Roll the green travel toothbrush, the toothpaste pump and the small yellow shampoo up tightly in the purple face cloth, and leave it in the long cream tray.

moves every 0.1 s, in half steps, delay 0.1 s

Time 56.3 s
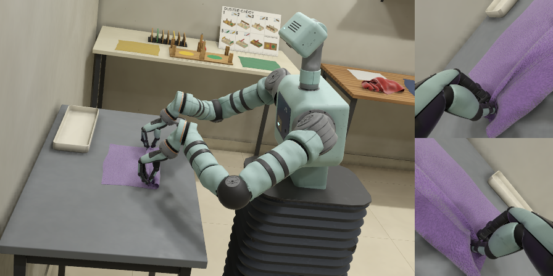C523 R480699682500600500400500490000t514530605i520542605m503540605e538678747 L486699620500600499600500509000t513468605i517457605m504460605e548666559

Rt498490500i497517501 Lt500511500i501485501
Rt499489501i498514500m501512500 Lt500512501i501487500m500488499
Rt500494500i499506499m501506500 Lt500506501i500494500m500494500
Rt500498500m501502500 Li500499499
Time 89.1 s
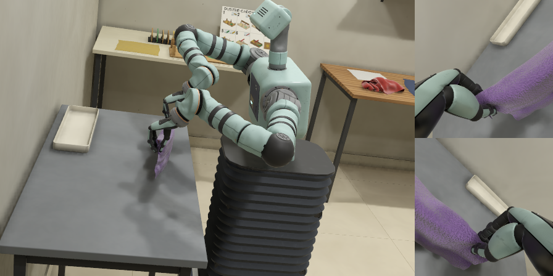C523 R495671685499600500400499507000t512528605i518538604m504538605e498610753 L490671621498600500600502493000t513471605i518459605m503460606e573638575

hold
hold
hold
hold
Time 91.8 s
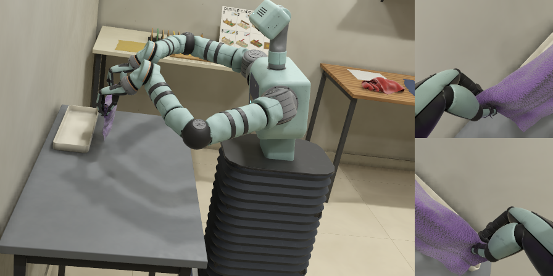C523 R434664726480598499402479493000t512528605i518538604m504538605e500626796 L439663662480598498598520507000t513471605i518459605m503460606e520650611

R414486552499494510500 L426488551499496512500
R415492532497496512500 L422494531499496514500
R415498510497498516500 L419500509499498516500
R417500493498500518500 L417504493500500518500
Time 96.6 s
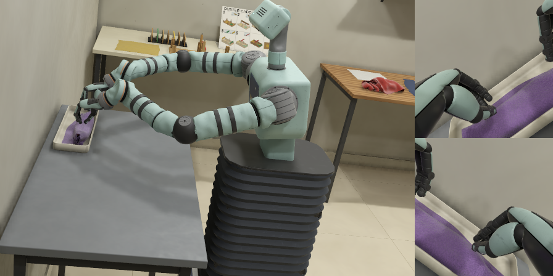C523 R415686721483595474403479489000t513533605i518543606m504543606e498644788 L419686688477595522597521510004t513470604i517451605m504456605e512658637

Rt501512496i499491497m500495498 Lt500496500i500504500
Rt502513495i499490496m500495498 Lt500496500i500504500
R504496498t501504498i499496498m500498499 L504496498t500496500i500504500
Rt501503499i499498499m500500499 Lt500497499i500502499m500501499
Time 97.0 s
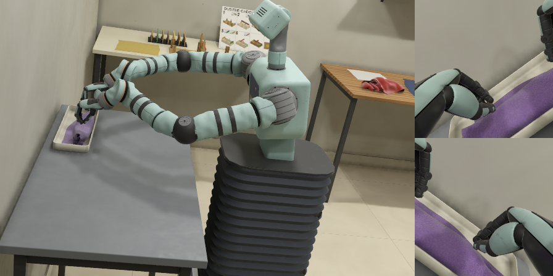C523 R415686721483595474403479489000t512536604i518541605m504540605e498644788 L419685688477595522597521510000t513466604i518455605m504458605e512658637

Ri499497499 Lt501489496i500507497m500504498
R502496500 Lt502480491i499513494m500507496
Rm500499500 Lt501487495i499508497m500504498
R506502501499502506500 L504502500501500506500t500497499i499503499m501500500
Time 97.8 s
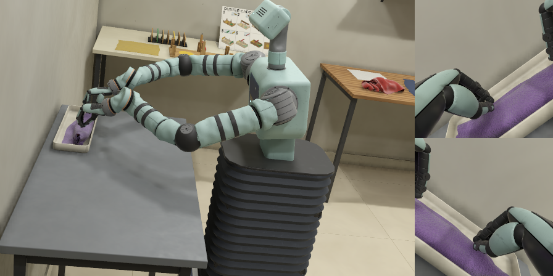C523 R417689722470591473406466491000t512535604i518542605m504541605e500649792 L420690688464591520593535510000t512464604i518456605m504459605e514663634

R502522500 L502522502t500498499
R494514499t501508497i499494498m500497499 L494514499500500502500
R488504497t503518492i498488494m500494497 L486504497t501489496i499508497m500505498
R482498498t504527487i497483491m501491496 L482496496t503480491i498514494m500508497
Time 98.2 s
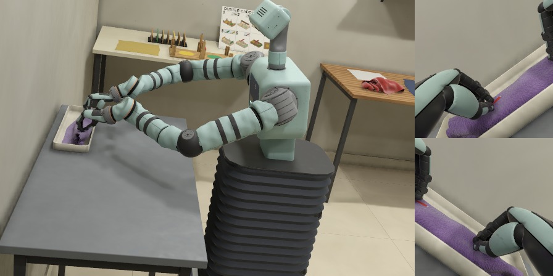C523 R416694722463588471409459491000t512535604i518540605m504540605e502655793 L419694688459589520591540509000t513464604i518456605m504460604e517668634

R478494496 L480494496t503476488i498517492m501509496
R476494496t505523488 L476494496i497515492
R476494496t505521489 L476496496t503485491i496510494
R478496496 L476496496t504489494
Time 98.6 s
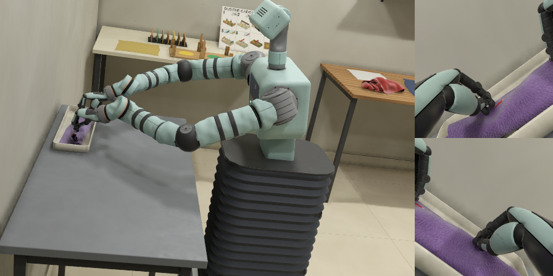C523 R410693721463589471409459491000t511540602i518538604m502539605e501654788 L413694688459589520591540509000t512452599i518464602m504467601e514665637

R476496498 L478498496i499509496
R476498496 L478500496
R476500496 L476500496
R476502496m502493496 L476502498t505490494m500501500
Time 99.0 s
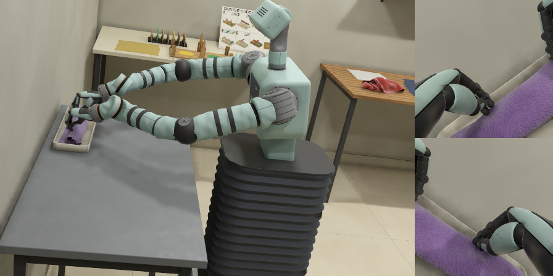C523 R405693720463588471409459491000t511540602i518538604m502539604e499652783 L407694687459589520591540509000t511452599i517463603m504468601e512661642

R478504498 L478500498t504495498i500506497m500500501
R484494499 L484488497t504494497
R492476499m501492495 L494472497t503493496i499507496
R502458498e494472497 L504458500t503492496m500501500
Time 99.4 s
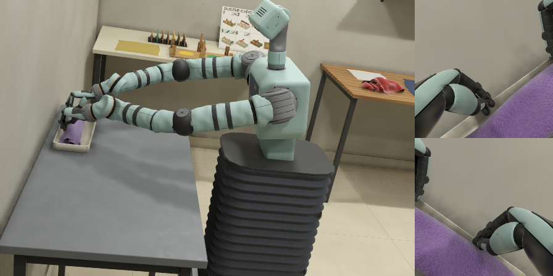C523 R399693720464589471409460491000t511540603i518538604m504540605e497651777 L402693687459589520591540509000t512452599i518463603m504468602e510656649

R508450499 L510450499t503491495m500501499
R515454507502500498500t504516492i498489494m501495497 L516454495500498498500t502496497i498503498m500498500
R523466514505502493500t502497500i500505501m499510502 L527466488497498494500t500514504i499491502m499484504e501492466
R532470523509502489500t502478503i500525503m500527502 L540468478495498488500t498534507i500472503m499465505
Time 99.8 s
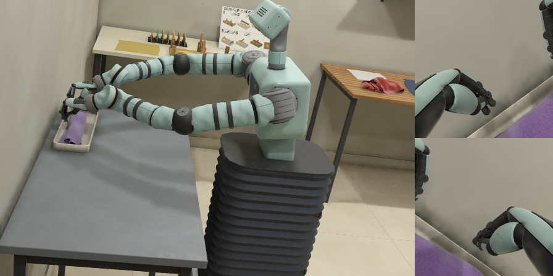C523 R401684721464589472409461491000t511540603i518539604m503540605e496645780 L404684686459589520591539510000t513451599i519463602m504467602e509654645

R543464532511502485500t501467502i502530502m499533502 L555460469492498483500t498540507i501466503m498459505
R554460539513504485500t501469502i501525501m500523500 L565456464492496481500t498540507i502471504m498463505
R560464547515504485500t500481499i500516498m501511498 L571462461490496481500i502475504
R563470553514502483500t500492499i498507498 L575470459490498481500t500521500i499488500m500489500
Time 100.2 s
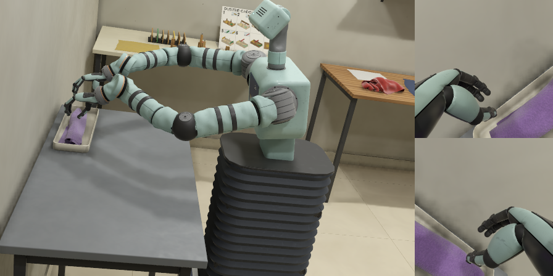C523 R411677729472594481405470491045t512511605i519567607m503570607e498638790 L416677679470594513595529510034t511481605i520435606m502433605e511653633

R563474557514502483500 L576474457488498481500i499494500
R566478560515502485500i499501500e525462554 L578478455488498481500e519488446
R566480560515502487500e529460554 L578478455488498483500t501502500i499499500
R561480555513502487500 L571482459490498483500t501500500m501500500
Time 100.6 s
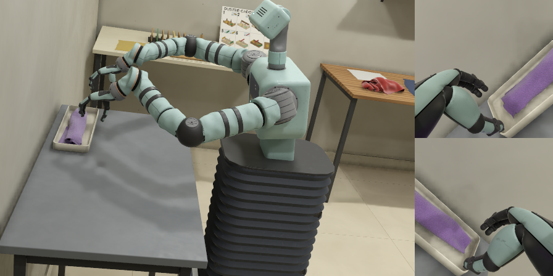C523 R425672741482598491402482490053t512506604i518572605m504572605e503630803 L433672669481598505598518510054t511494605i519428606m503427605e515653620

R548482544511502487500 L557484469493498485500
R531490527507502491500 L538490478493498491500i499500500m501501500
R513494511504500496500
R504496504 L504498498
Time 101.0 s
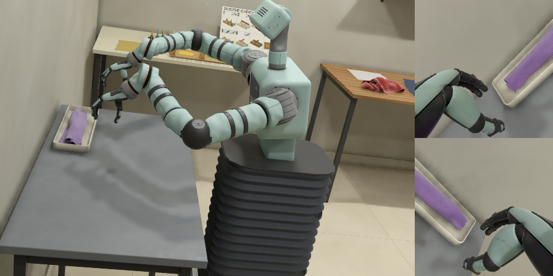C523 R434670749489599498401489490053t512506604i518572606m504572605e508624811 L443670663488599499599512510053t512494605i518428606m504428605e519650612

hold
hold
hold
hold
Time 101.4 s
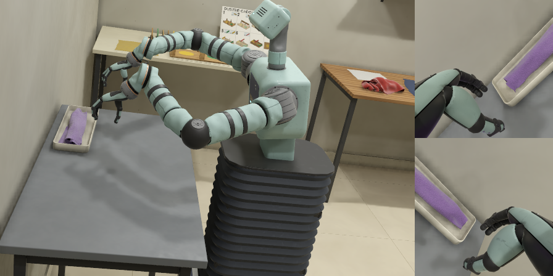C523 R434670750490599498401489490053t512506604i518572606m504572605e509624812 L443670663489599499599511510053t512494605i518427606m504428605e519650612

hold
hold
hold
hold
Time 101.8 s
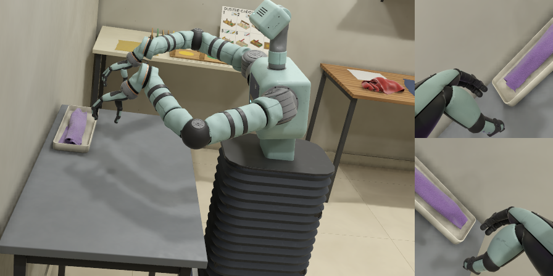C523 R434670750490599498401489490053t512506604i518572606m504572605e509624812 L443670663489599499599511510053t512494605i518427606m504428605e519650612

hold
hold
hold
hold
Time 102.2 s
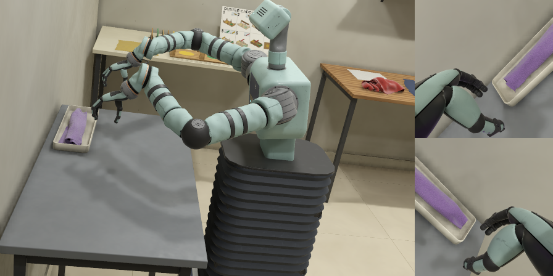C523 R434670750490599498401489490053t512506604i518572606m504572605e509624812 L443670663489599499599511510053t512494605i518427606m504428605e519650612

done
